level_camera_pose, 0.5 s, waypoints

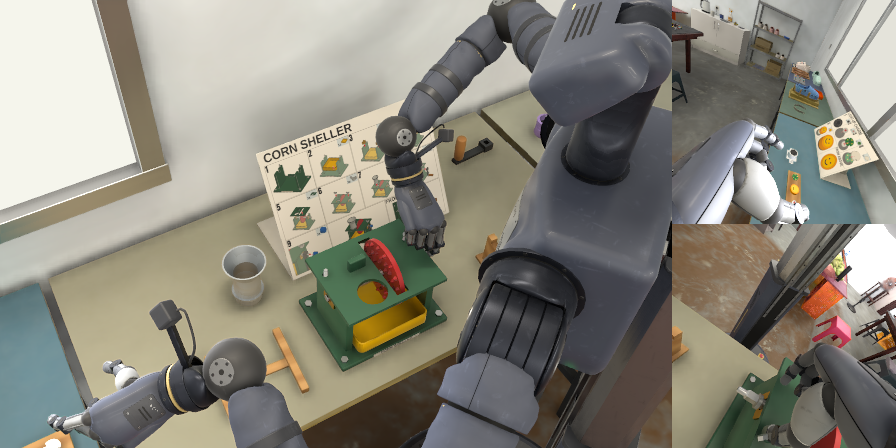R 177 1095 895, -1 100 0, 49 1 -87, 35, tips 7 7 124, 15 72 125, 6 43 74, -10 40 66, -22 39 60. L -313 851 444, -69 53 49, 58 0 81, 51, tips 15 -2 125, 15 -93 125, 6 -44 74, -10 -40 66, -22 -39 60. Base. Camera 2071, 1 76 65, 100 -1 0
R544774474499600500549501413035t500500500i500500500m500500500r500500500l500500500 L422713361431553549558500581051t500500500i500500500m500500500r500500500l500500500 B500500500

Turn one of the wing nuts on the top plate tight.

R536775472500600500549500413016t517521499l500500499 L422713361431553549558500581052t501500500i500501500 B500500499
